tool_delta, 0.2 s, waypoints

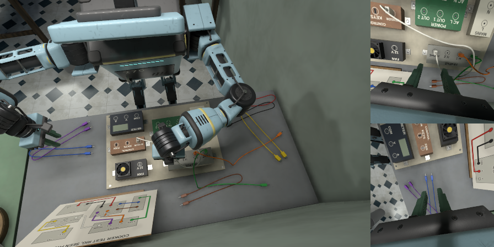R -485 708 244, 17 98 2, 16 -1 -99, 25. L -55 772 195, 0 100 4, 100 -1 6, 46. Base. Camera 932, 0 91 40, 100 0 0

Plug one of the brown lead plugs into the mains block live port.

R500500500 L477514500503515466500 B500500500
